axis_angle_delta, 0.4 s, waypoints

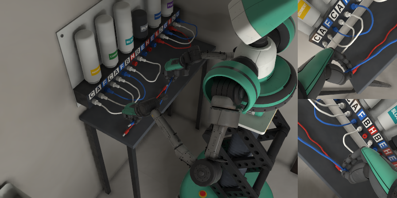R 404 -19 96, 7 -8 -99, 96 26 5, 5, tips 16 35 125, 24 55 125, 5 56 126, -10 43 56, -22 42 51. L 404 303 96, 7 7 -100, -97 25 -5, 6, tips 15 -36 124, 24 -56 126, 6 -58 125, -10 -43 56, -22 -42 51. Base. Camera -204 1028 1241, 40 -56 -73, -83 -55 -3

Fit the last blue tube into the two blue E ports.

right position: 0.0 -5.2 6.4; rotation: 0.08 -0.09 0.99 24.9; gripper: 0.0; thumb: 0.2 2.3 -0.9; index: -0.3 -1.1 -0.4; middle: 0.0 -1.2 -0.6; ring: 0.0 -0.1 0.0; little: 0.0 0.0 0.0
left position: 0.2 -9.2 6.5; rotation: -0.10 -0.09 -0.99 24.9; gripper: 0.0; thumb: 0.2 -2.0 -0.8; index: -0.3 1.1 -0.4; middle: 0.0 0.9 -0.4; ring: 0.0 0.1 0.0; little: 0.0 0.0 0.0
base: 0.0 0.0 0.0
